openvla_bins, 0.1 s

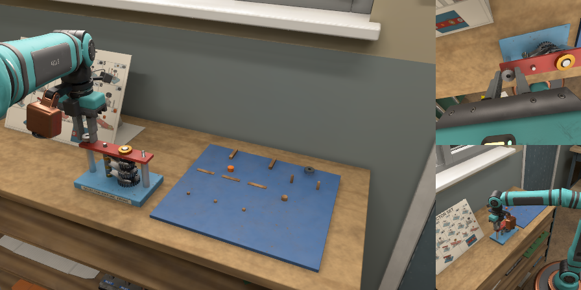R -333 -23 955, -3 85 52, 94 21 -29, 27. Base. Camera 619, 3 -85 -52

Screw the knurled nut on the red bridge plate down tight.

127 128 128 127 127 127 47 128 128 128
